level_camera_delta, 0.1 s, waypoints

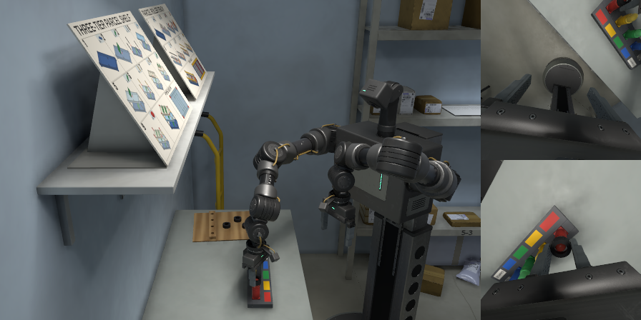R 48 960 1254, 0 100 0, -53 0 -85, 37. L 316 774 1249, 0 100 0, -50 0 87, 110. Base. Camera 1060, 0 37 93, 100 1 0

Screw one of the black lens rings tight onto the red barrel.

R500521500500501500494 L500500500 B500500499
